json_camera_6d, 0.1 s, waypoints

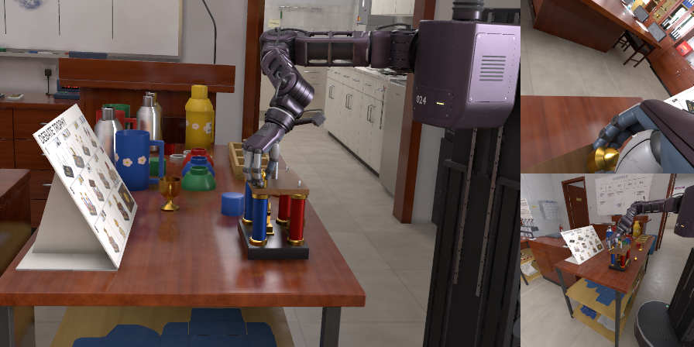R 4 14 1297, -5 97 23, -72 13 -68, 15, tips 7 24 103, 21 50 105, 5 54 105, -8 33 50, -18 34 45. Base. Camera 1245, 5 -97 -23
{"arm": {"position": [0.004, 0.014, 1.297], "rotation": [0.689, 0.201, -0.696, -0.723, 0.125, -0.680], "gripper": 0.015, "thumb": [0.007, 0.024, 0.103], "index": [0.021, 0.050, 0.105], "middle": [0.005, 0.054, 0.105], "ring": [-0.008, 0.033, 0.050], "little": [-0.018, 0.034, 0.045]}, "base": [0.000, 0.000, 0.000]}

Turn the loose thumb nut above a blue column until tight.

{"arm": {"position": [0.003, 0.013, 1.298], "rotation": [0.496, 0.231, -0.837, -0.866, 0.069, -0.495], "gripper": 0.001, "thumb": [0.019, 0.050, 0.093], "index": [0.018, 0.039, 0.100], "middle": [0.004, 0.039, 0.098], "ring": [-0.008, 0.034, 0.048], "little": [-0.018, 0.034, 0.044]}, "base": [0.000, 0.000, 0.000]}
